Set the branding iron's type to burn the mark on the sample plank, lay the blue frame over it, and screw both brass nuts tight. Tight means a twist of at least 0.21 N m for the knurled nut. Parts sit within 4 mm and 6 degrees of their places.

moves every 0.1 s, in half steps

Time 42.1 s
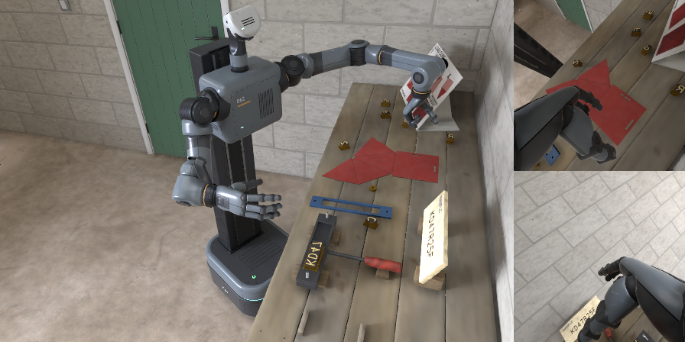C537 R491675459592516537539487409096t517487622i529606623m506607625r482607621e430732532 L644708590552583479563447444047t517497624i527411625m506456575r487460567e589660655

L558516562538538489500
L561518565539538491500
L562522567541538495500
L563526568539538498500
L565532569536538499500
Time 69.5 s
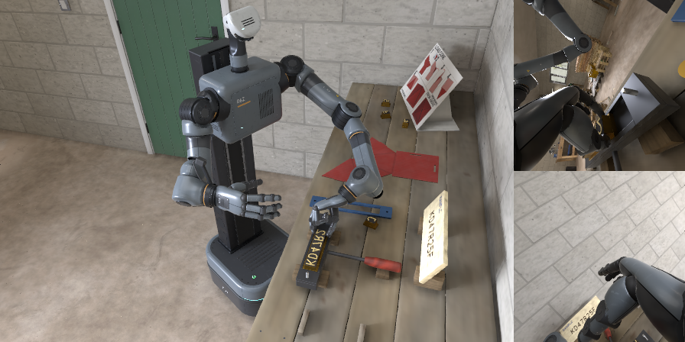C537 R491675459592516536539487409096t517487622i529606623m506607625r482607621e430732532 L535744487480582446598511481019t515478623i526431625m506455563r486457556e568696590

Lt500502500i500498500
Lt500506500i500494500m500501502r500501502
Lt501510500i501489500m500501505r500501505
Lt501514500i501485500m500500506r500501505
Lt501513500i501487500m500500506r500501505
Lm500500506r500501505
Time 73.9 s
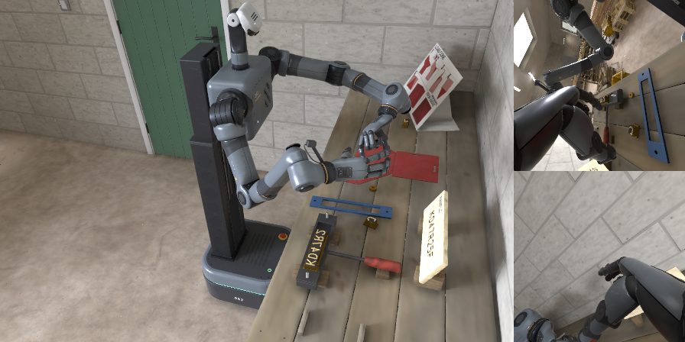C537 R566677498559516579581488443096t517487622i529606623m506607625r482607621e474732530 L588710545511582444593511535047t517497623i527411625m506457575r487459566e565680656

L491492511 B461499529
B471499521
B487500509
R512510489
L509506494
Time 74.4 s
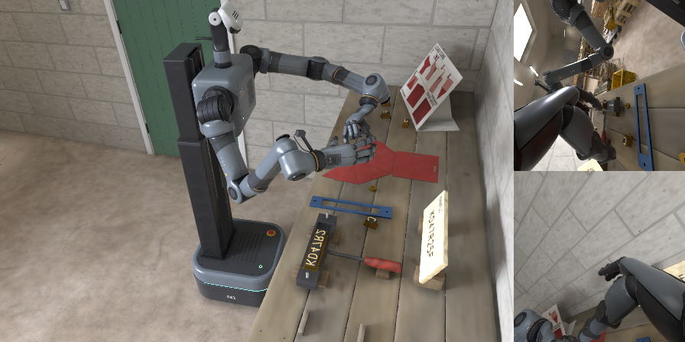C537 R559675512553516583585487449096t517487622i529606623m506607625r482607621e468732535 L578709561516582445590511542047t517497623i527411625m506457575r487459566e550680667

hold
hold
hold
hold
hold
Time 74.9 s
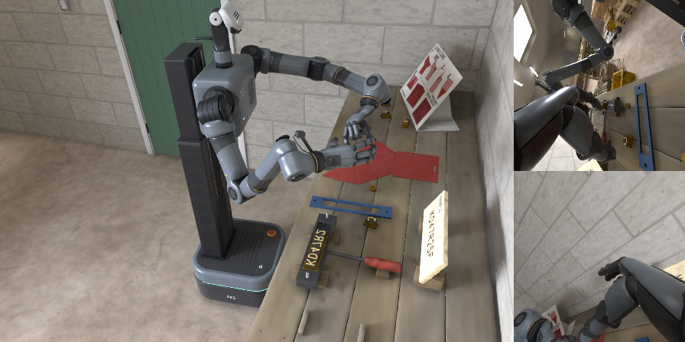C537 R559675512553516583585487449096t517487622i529606623m506607625r482607621e467732535 L578708560516582445590511542047t517497623i527411625m506457575r487459566e551680667

hold
hold
hold
L499496497496500500500
L503490488487498501500
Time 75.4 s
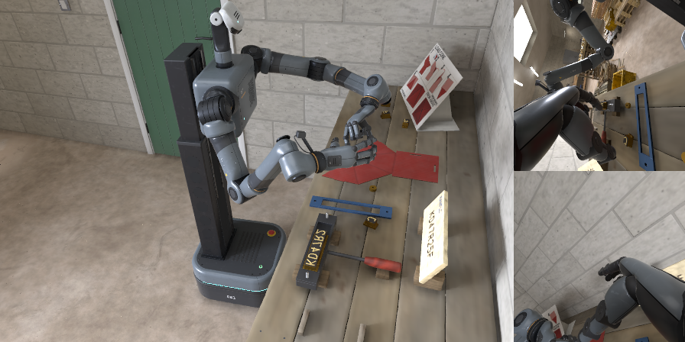C537 R559675512553516583585487449096t517487622i529606623m506607625r482607621e468732535 L578708560516581444590511542047t517497623i527411625m506457575r487459566e551680667

L507482478475496503500
L512468470461494502500
L524456466450488501500e490538508
L544446471442478501500e485546512
L570438487435466502500e479560515
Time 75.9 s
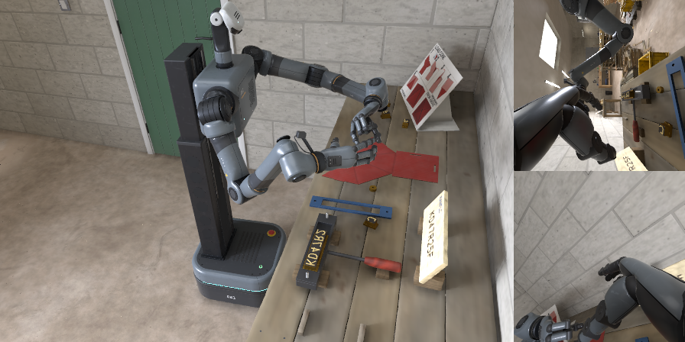C537 R559675512553516583585487449096t517487622i529606623m506607625r482607621e468732534 L584698551522555419585529543047t517497623i527411625m506457575r487459566e548689668

L598440510432454502500e470572517
L629452543436438504500e462578519
L659480586444424507500e453582522
L676522633456412513500e445586524
L678576679473404523500e435588525
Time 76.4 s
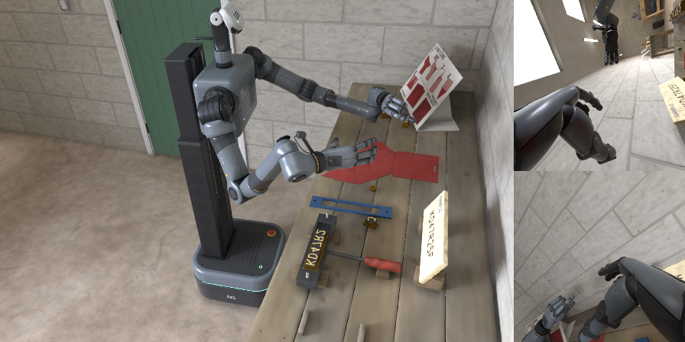C537 R559675511553516583585487449096t517487622i529606623m506607625r482607621e468732535 L618687565565515425556557560047t517497624i527411625m506456575r487459566e538709674

L661634717490402534500e426584524
L633676750506404544500e426572527
L614672773514412553500
L598626782515424559500e489504533
L580578782508430559500e516478538
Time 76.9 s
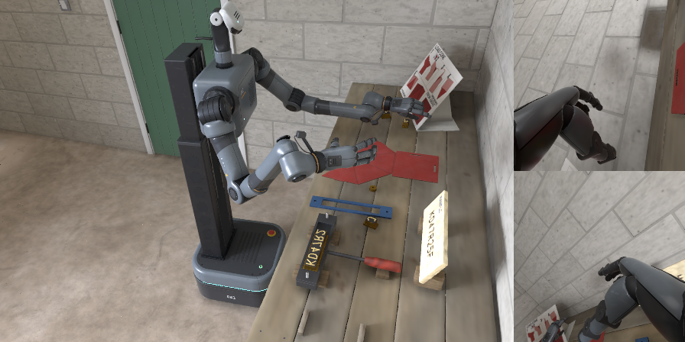C537 R559675512553516583585487449096t517487622i529606623m506607625r482607621e468732535 L657726633589546498471561573047t517497624i527411625m506456575r487459566e525722683

L548552769500436559500e524468537
L514538750493442557500e525464535
L486528716489450552500e521462534
L467520683483458549500e520464532
L458514649481466545500e517464530
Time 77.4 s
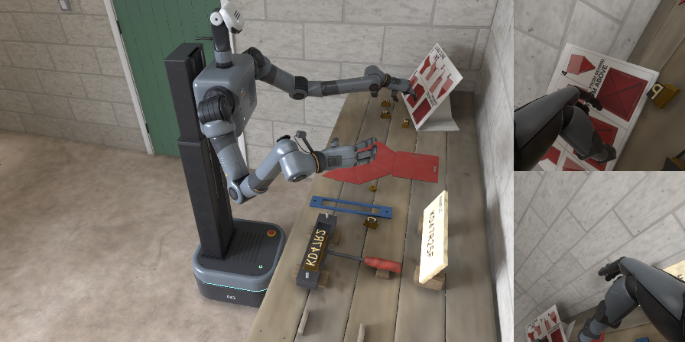C537 R559675512553516583585487449096t517487622i529606623m506607625r482607621e468732535 L661740701545584530414532539047t517497624i527411625m506456575r487459566e531712694

L453508615481472538500e513468527
L455502590481478530500e509472523
L459500564482484524500e508478517
L467498545485490519500
L477498528491494514500
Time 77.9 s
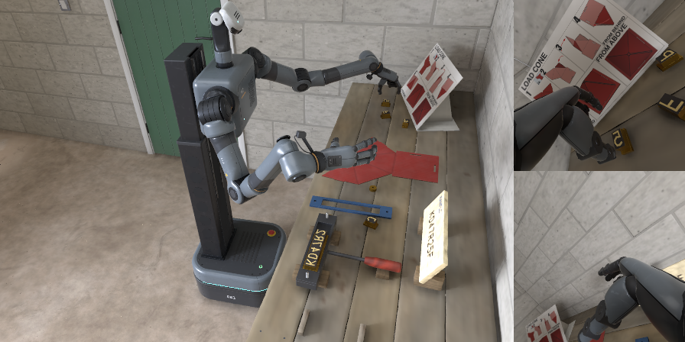C537 R559675512553516583585487449096t517487622i529606623m506607625r482607621e468732535 L647743728511598518402508516047t517497624i527411625m506456575r487459566e533706700

L489498514496496507500
L495498504498498503500
hold
hold
hold
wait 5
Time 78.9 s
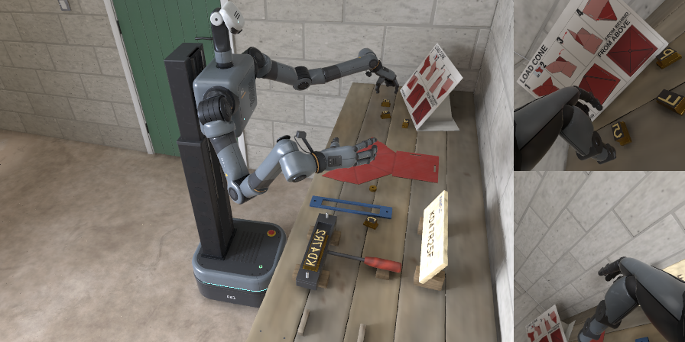C537 R559675512553516583585487449096t517487622i529606623m506607625r482607621e468732535 L645742729507598516401505514047t517497624i527411625m506456575r487459566e534705701

L501516498500502500500t500495500i499507500
L501532498500504500500t500489500i499511500
L501542498t500499500i500502500
L502544501500502500500t500495500i499505500m500500499r500500499
L503538502500502500500t500501500i500503500m500499500r500501500
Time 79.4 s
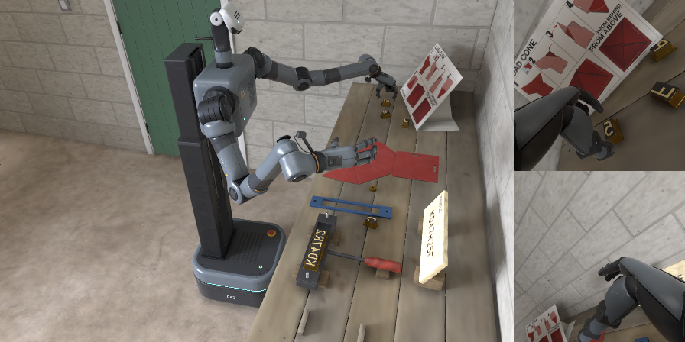C537 R559675512553516583585487449096t517487622i529606623m506607625r482607621e468732535 L645751729507598516401505516037t517491624i527418625m506456575r487459566e534705699

L502530504t500497500
L501520503t500497500i500502500m500500501r500500501
L499512502
L500504500t500496500
Lt500496500i499505500m500500499r500500499
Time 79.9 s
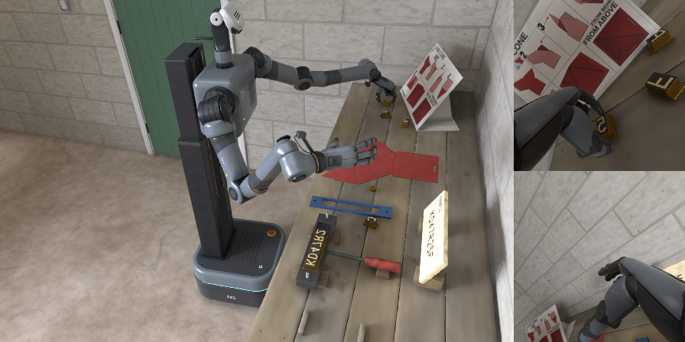C537 R559675512553516583585487449096t517487622i529606623m506607625r482607621e468732535 L645756730507598516401505516031t517487624i526422625m506456575r487460567e535704698

Lt500499500i500500501m500500499r500500499
Li500499500
Lt500498500i500503500
Lt500492500i499510500m500500501r500500501
Lt500488500i499512500
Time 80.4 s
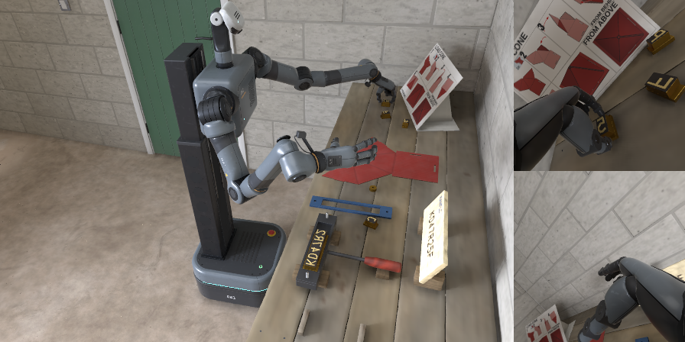C537 R559675512553516583585487449096t517487622i529606623m506607625r482607621e468732535 L645756730507598516401505516021t517481624i526430626m506456575r487460567e535704698

Lt500489500i499506500
Lt500500499i500503499
Lt501495498i499509497m500500498r500500498
Lt502489497i499515495m500500497r500500497
Lt502486497i499515495m500500497r500500497
